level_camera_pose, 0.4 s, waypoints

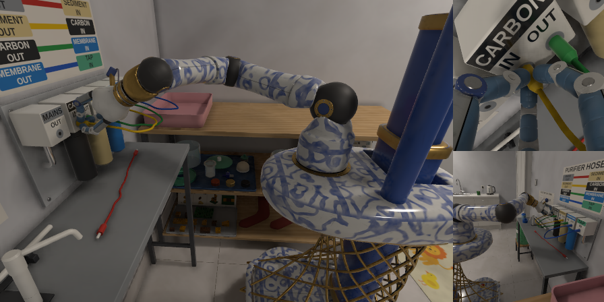R -367 213 572, -85 49 19, 52 82 21, 6, tips 0 -7 144, 12 7 145, -11 7 145. Base. Camera 1226, 0 46 89, 100 -1 0
R408553393415549519552582521006t500500500i500500500m500500500 B500500500

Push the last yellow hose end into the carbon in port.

R409554393415549519552583521009t500508496i471489479m530488477
